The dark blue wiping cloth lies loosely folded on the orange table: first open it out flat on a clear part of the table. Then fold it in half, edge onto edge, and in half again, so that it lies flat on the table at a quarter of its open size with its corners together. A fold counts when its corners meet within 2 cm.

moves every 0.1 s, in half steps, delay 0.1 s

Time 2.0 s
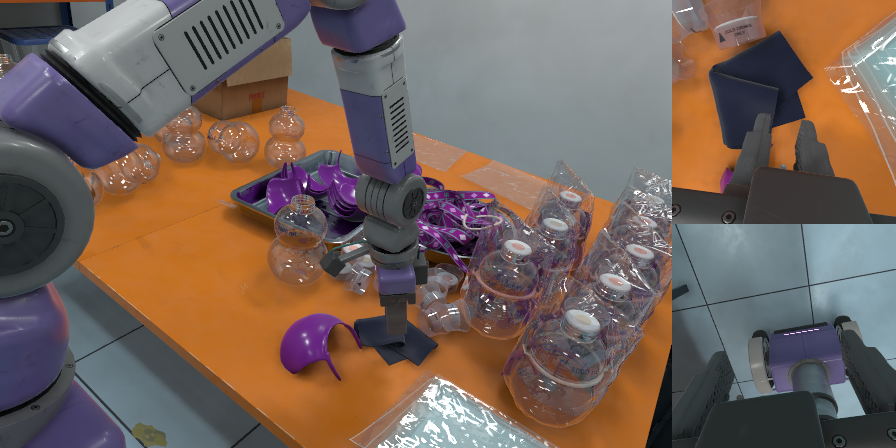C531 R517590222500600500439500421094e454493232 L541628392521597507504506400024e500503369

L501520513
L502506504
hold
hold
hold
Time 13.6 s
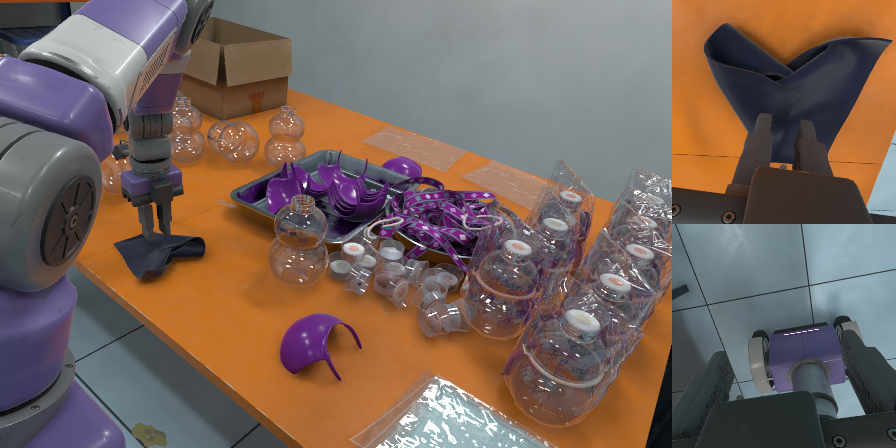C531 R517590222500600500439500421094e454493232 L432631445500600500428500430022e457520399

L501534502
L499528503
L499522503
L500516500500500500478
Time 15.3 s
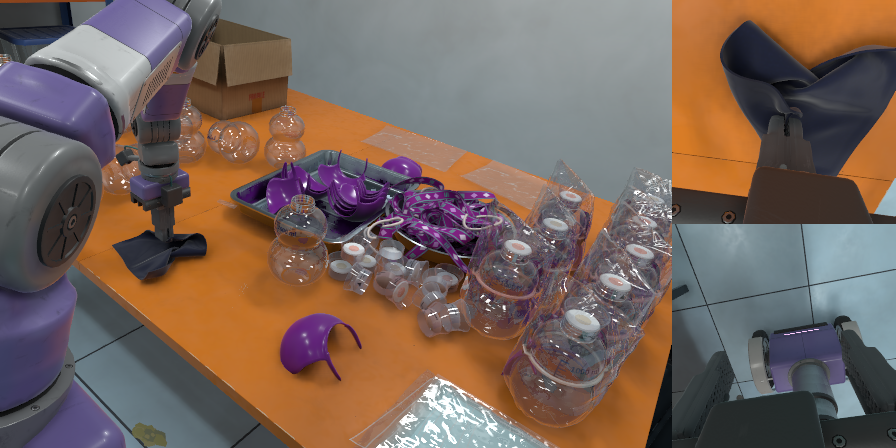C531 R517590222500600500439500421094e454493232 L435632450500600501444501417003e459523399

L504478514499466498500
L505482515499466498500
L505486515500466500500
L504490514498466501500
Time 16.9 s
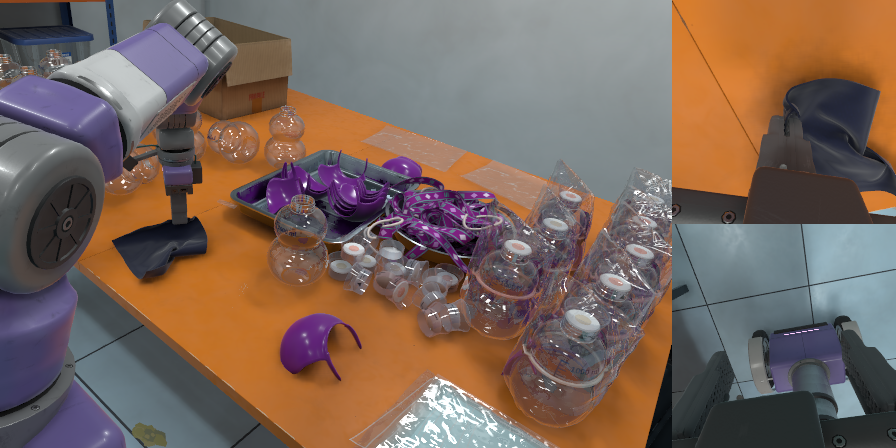C531 R517590222500600500439500421094e454493232 L439634462500600500541500409003e461537401

L504524514502470499500
L503522512500474500500
L502518510500478500521
L502508508500486500500
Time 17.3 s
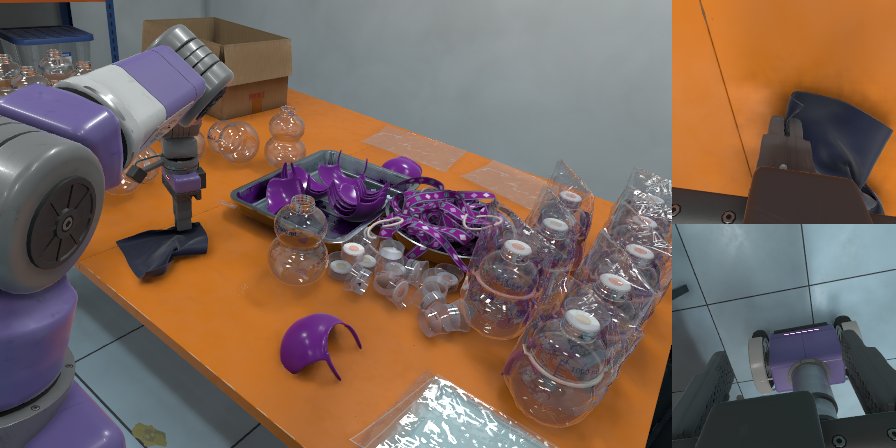C531 R517590222500600500439500421094e454493232 L440638464500600500558500419003e460543402

hold
hold
L500500500
hold
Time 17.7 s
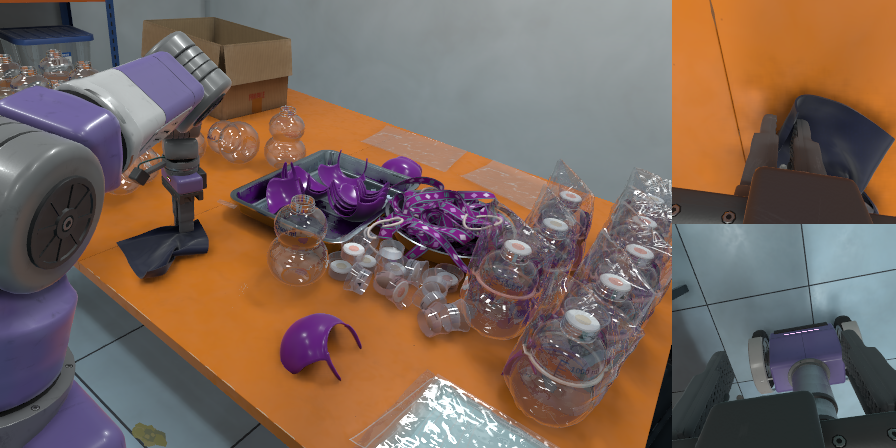C531 R517590222500600500439500421094e454493232 L440638465500600500560500420024e460544402

hold
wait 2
L499484503
L499470507500502500500
L503464505500512500500
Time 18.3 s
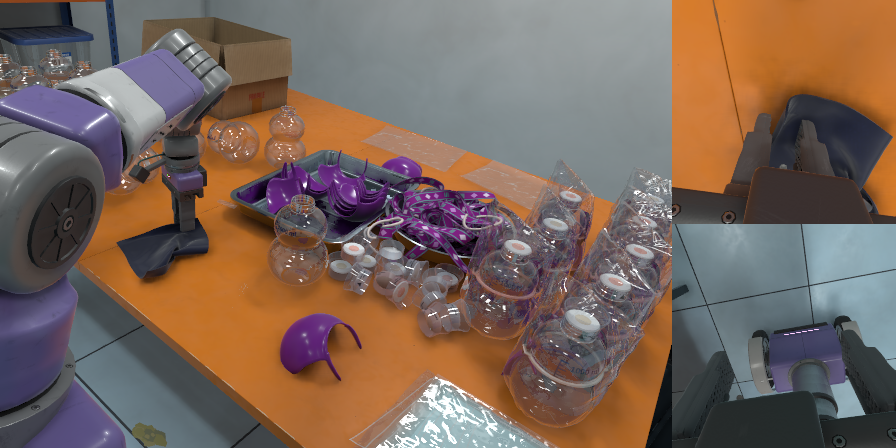C531 R517590222500600500439500421094e454493232 L440635466500600500560500420024e460542402

L508470498500524500500e513478499
L514480493500540500500e518478496
L518488492500556500500
L522492490500562500500
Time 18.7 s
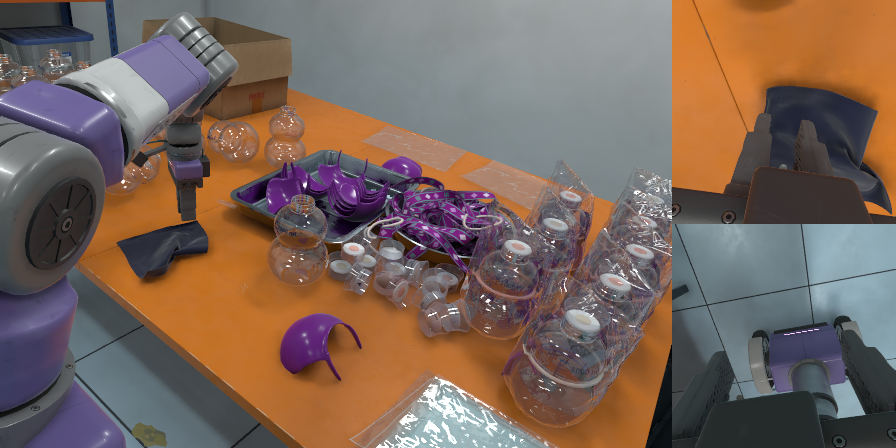C531 R517590222500600500439500421094e454493232 L442630465501600500534500406024e462537401

L523496487500562500500
L523496487501562502500
L523496487501562502500
L523494487500562500500
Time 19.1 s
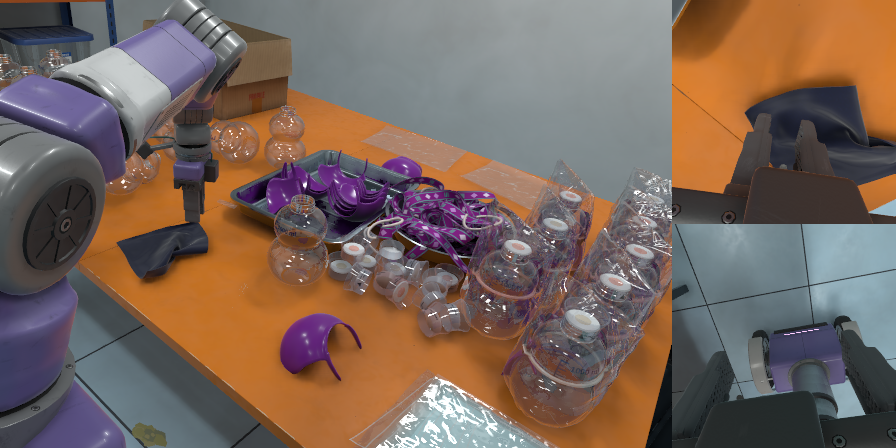C531 R517590222500600500439500421094e454493232 L447629462500600501487501401024e465532400

L523494487500562500500
L523494487500562500500
L525496488500560500500
L519496489500552500500
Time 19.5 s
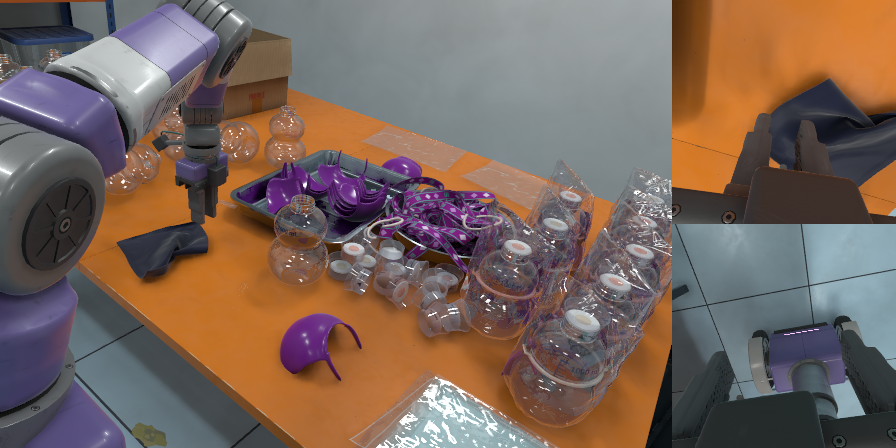C531 R517590222500600500439500421094e454493232 L452628459500600501443501418024e467527399

L515496491500542500500
L509498496500526500500
L505500497500514500500
hold
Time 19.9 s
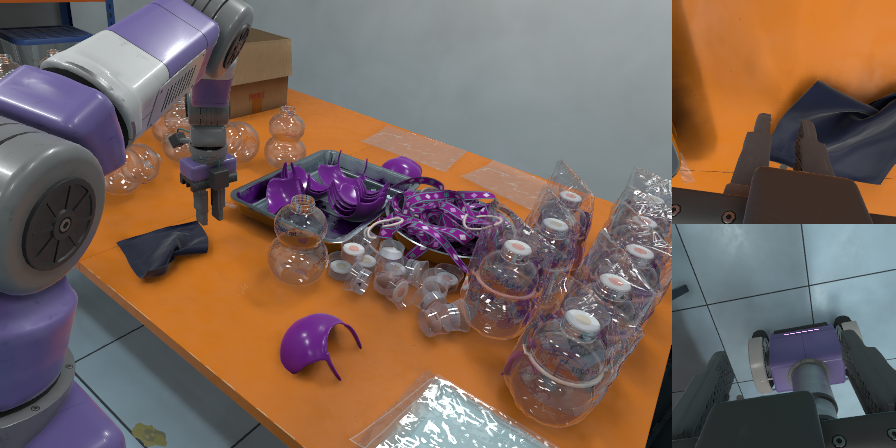C531 R517590222500600500439500421094e454493232 L455628458500600501426501433024e467525398

hold
hold
L496512502500508500500e503510501
L494528501500518500500
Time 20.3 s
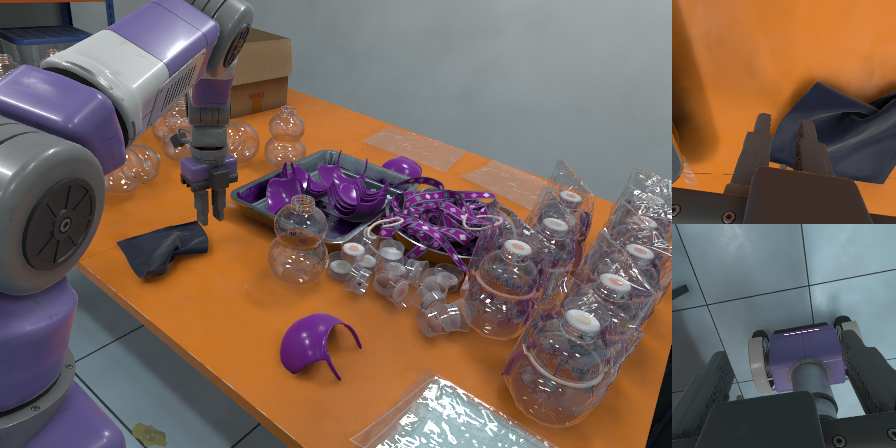C531 R517590222500600500439500421094e454493232 L454629458500600501423501436024e467526398

L494540501500524500500
L491544500500524500500
L493536499500518500500
L497524499500510500500
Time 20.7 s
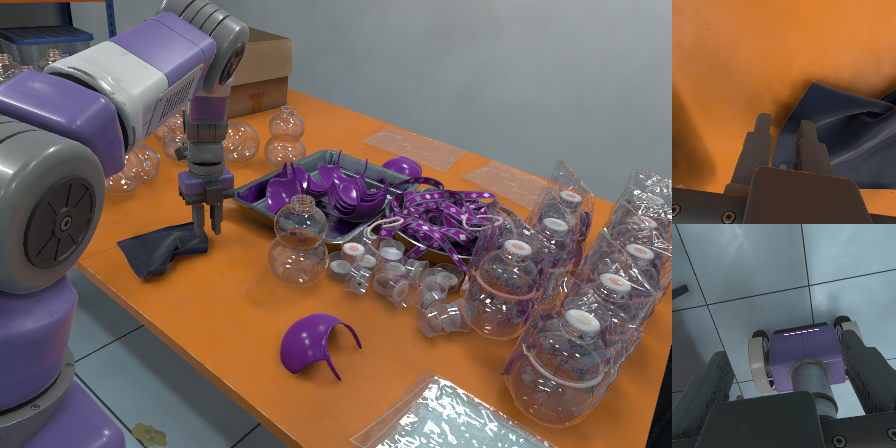C531 R517590222500600500439500421094e454493232 L453637458500600500415500448024e465532400

L500518500
L500516500500502500476
L495510498
L489502496
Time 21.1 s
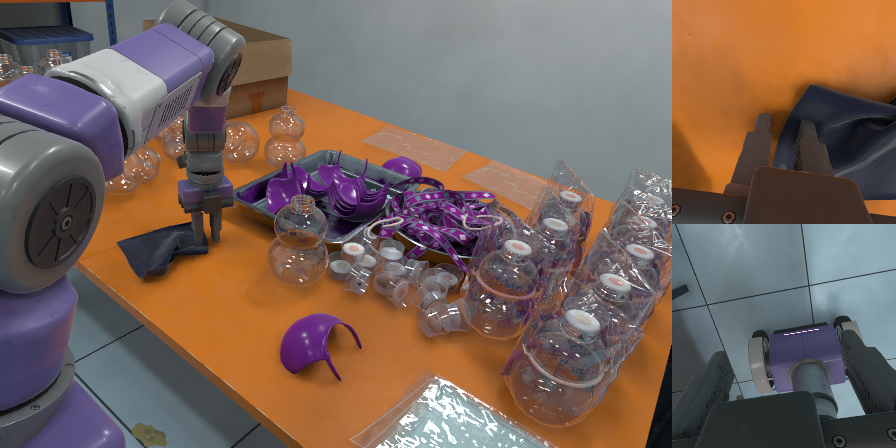C531 R517590222500600500439500421094e454493232 L453640458500600500413500450024e464534400

L488502493
L490502493
L494502496
hold
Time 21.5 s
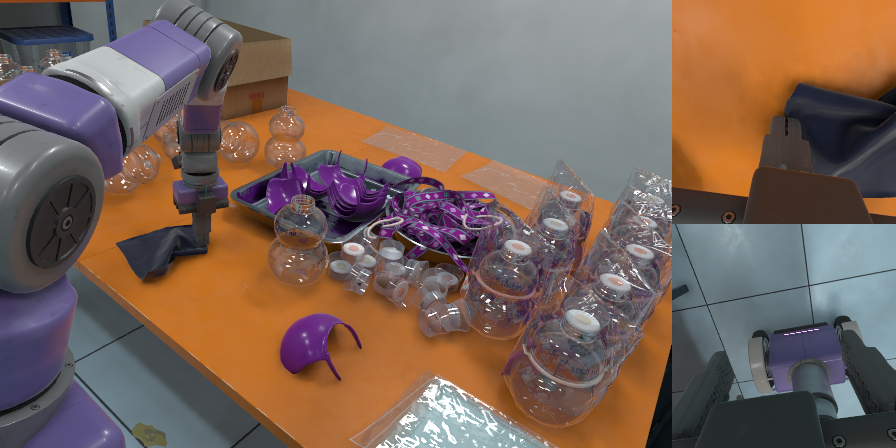C531 R517590222500600500439500421094e454493232 L451640456500600500413500450000e464533401

hold
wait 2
L499490503500498500523
L498480505
L494474516500498500500
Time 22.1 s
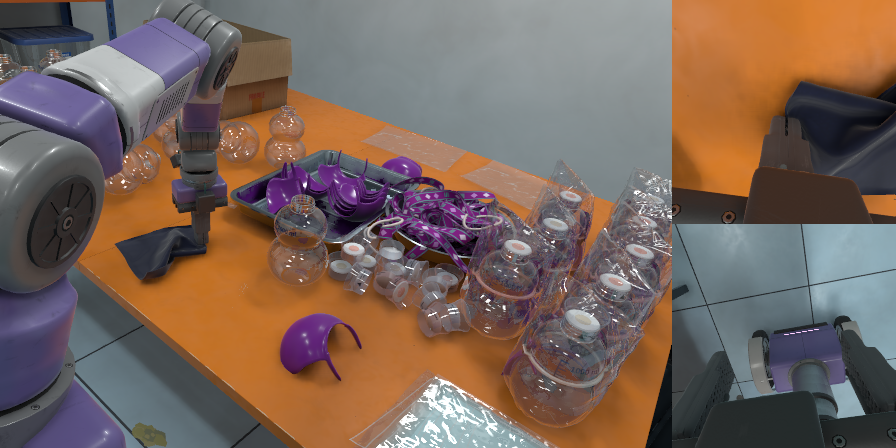C531 R517590222500600500439500421094e454493232 L450638457501600500414501449000e463532400

L492474526500496500500
L493478528500496500500
L496484520500496500500
L498492510
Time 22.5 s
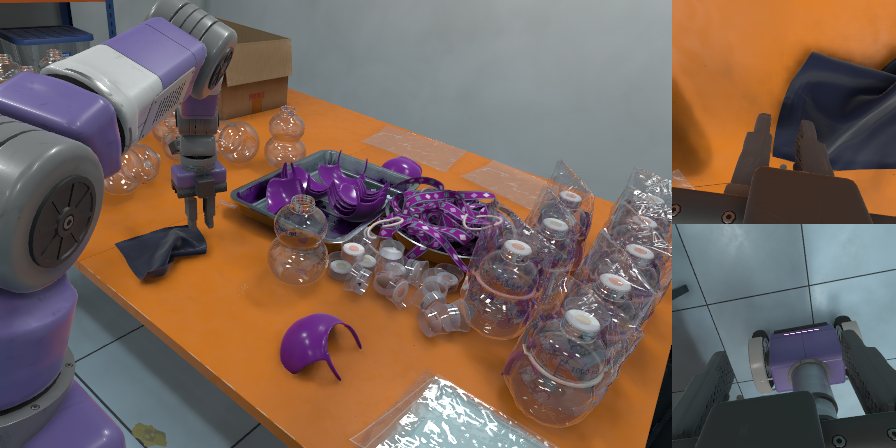C531 R517590222500600500439500421094e454493232 L449633462501600500415500447023e462533401

hold
hold
hold
L502512499500502500500
L503526496500504500500
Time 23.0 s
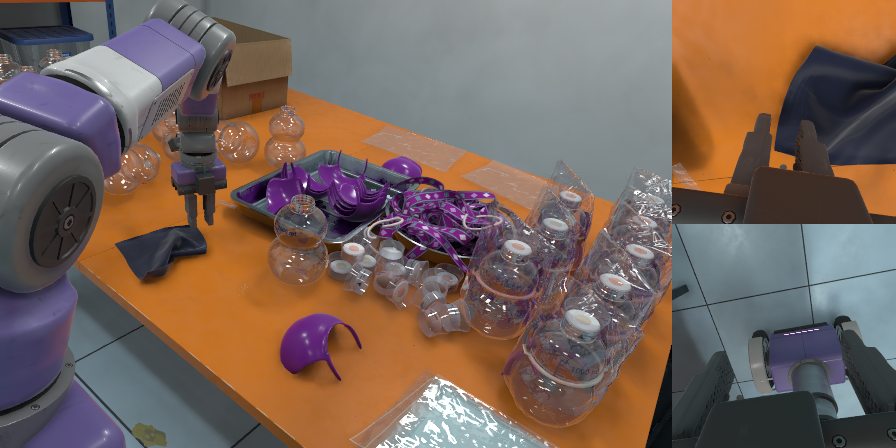C531 R517590222500600500439500421094e454493232 L449635462500600500415500447023e461534401

L501528497
L501522497
L499518498
L500516500500500500477
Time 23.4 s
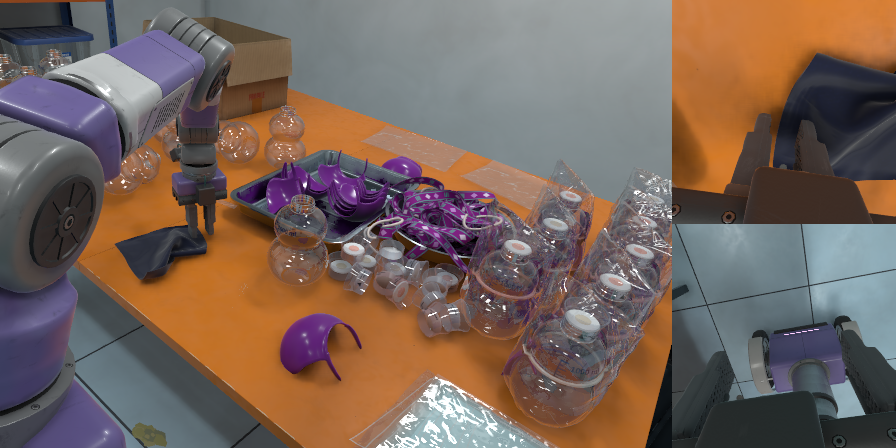C531 R517590222500600500439500421094e454493232 L449640462501600500415500448023e461538401

L495510498
L490504493
L488502493
L490502493
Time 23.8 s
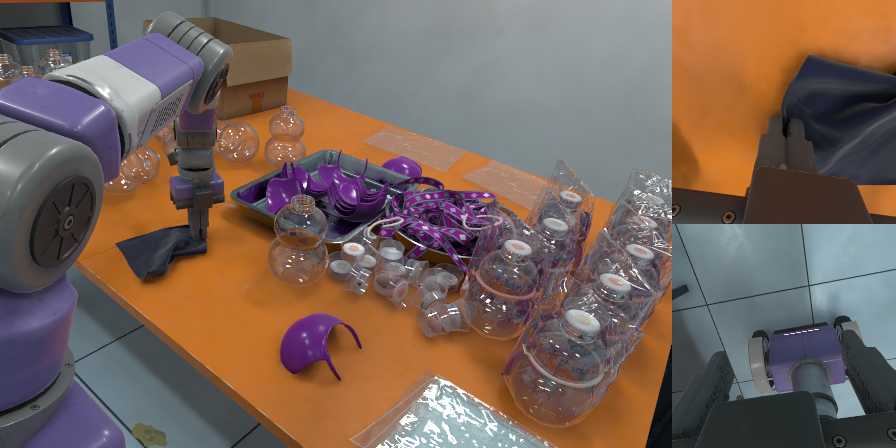C531 R517590222500600500439500421094e454493232 L448640461500600500415500448002e460538402

hold
L496502497
hold
hold
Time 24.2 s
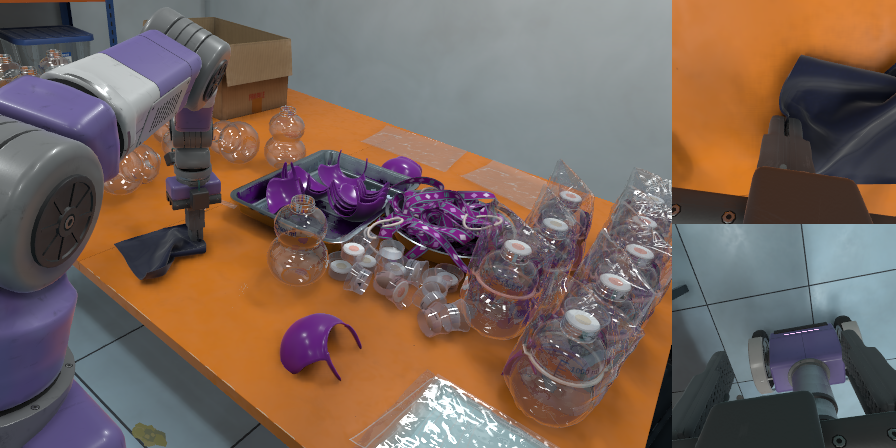C531 R517590222500600500439500421094e454493232 L447640460501600500415500448002e460537402

L499484498502498499500
L496464495502492499500
L492442493502486499500
L487428486503482496500e508432485
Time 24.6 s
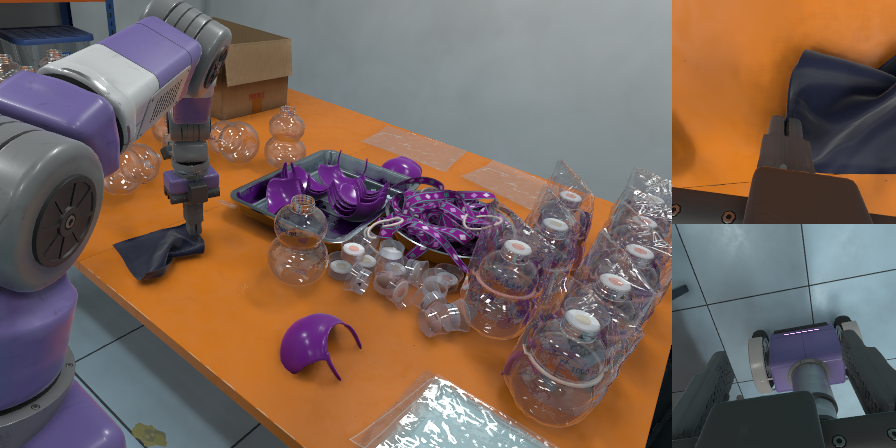C531 R517590222500600500439500421094e454493232 L445631459501600502419502442002e461529400

L482422480505478496500
L477424475505476496500
L472428473504474494500
L469434472504474494500
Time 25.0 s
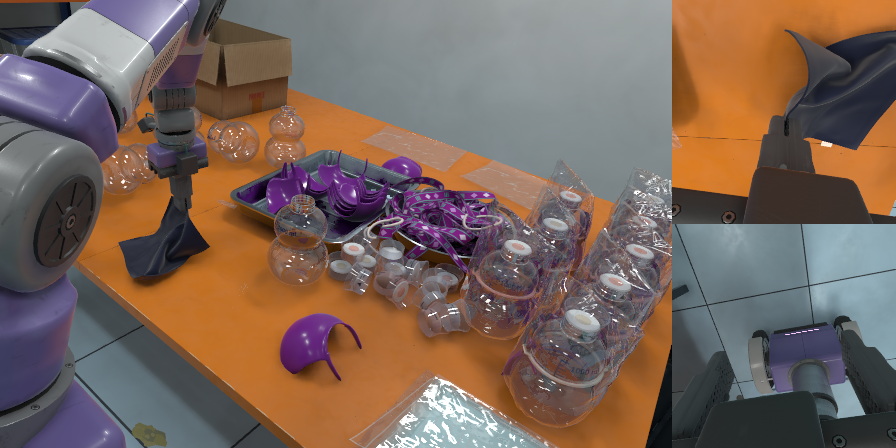C531 R517590222500600500439500421094e454493232 L440615453505600506431508428002e461513395

L476452476504478494500
L481468482502484495500
L489486492501492497500
L496496497
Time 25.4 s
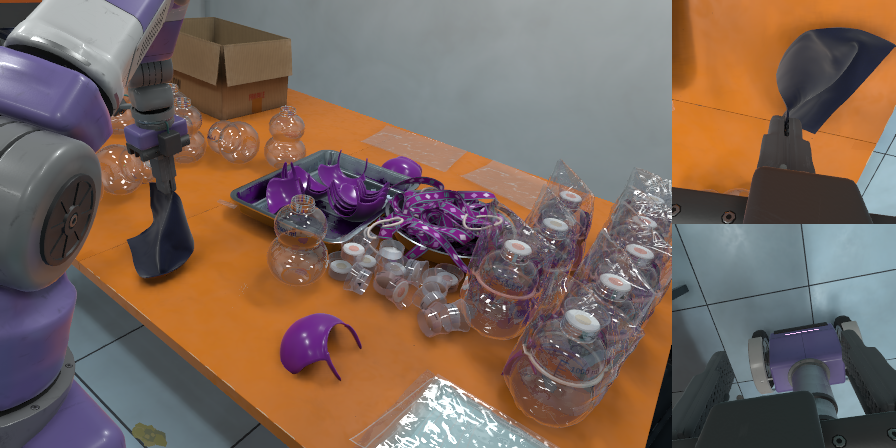C531 R517590222500600500439500421094e454493232 L436609450507599509439511422002e459505392

hold
hold
hold
hold
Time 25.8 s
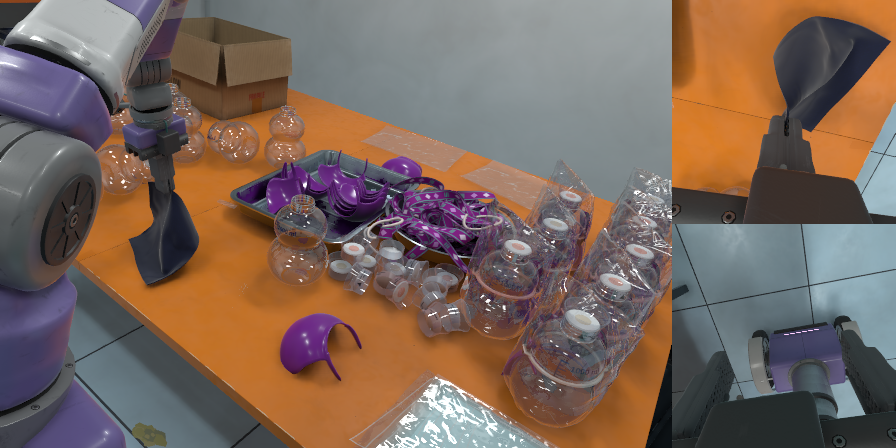C531 R517590222500600500439500421094e454493232 L436609450507599509439511422002e459505392

hold
hold
hold
hold
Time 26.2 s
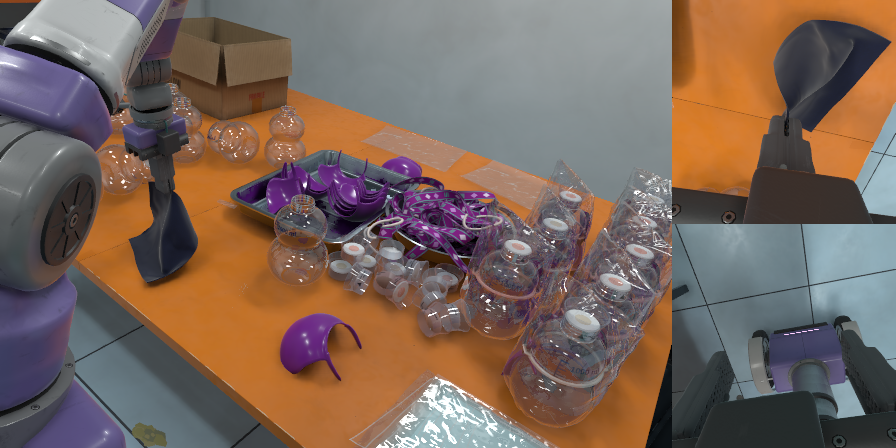C531 R517590222500600500439500421094e454493232 L436609450507599509439511422002e459505392

hold
hold
hold
hold
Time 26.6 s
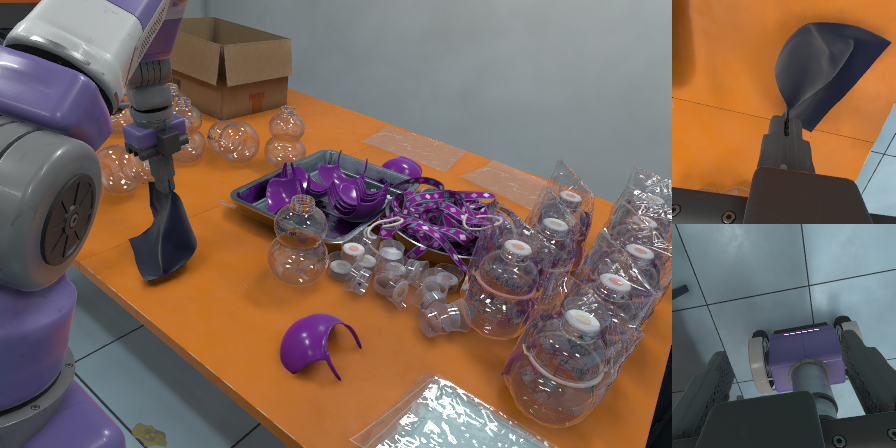C531 R517590222500600500439500421094e454493232 L436609450507599509439511422002e459505392

hold
hold
L493510508498496501500
L485524516496494502500
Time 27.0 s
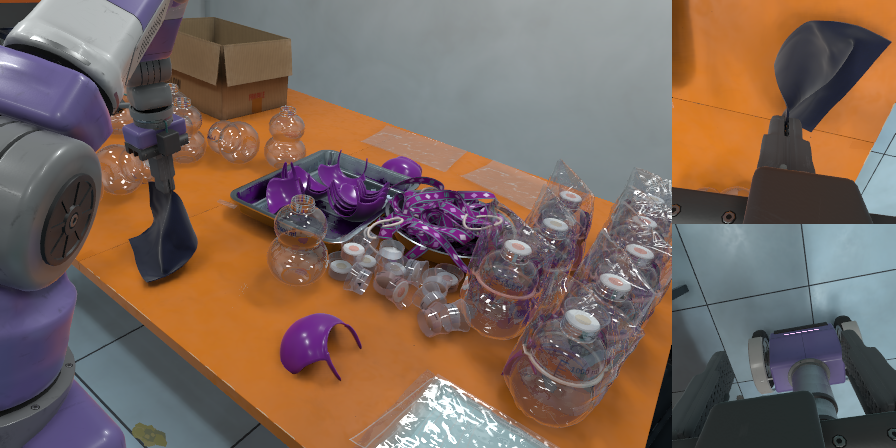C531 R517590222500600500439500421094e454493232 L436609451506599508440510421002e459506392

L478538524495490503500
L472544529495488504500
L471548531495488504500
L473550532495488503500
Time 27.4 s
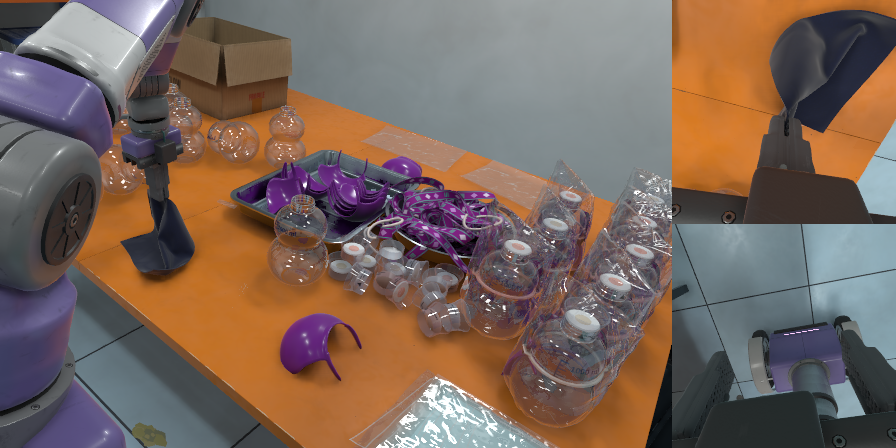C531 R517590222500600500439500421094e454493232 L430619457503600504446505416002e455518398

L477550531495488503500
L481548526495490504500
L488538521497492504500
L493528514499494503500
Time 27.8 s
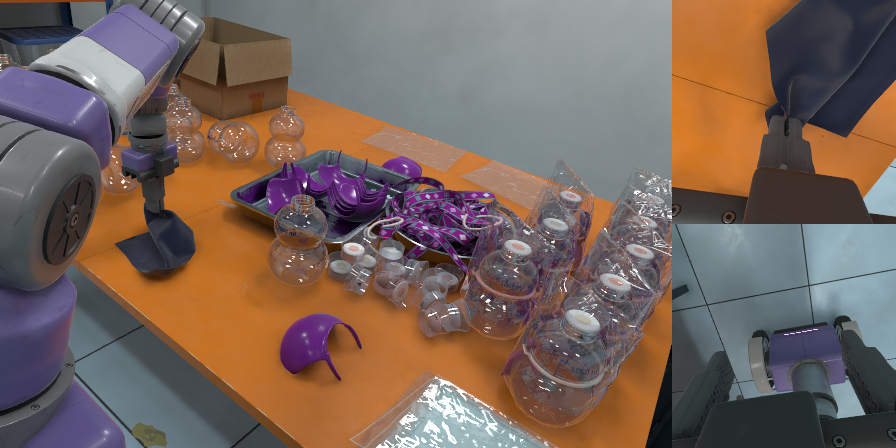C531 R517590222500600500439500421094e454493232 L426629462501600500452501412002e451533402

L494514507
hold
L500500500
hold
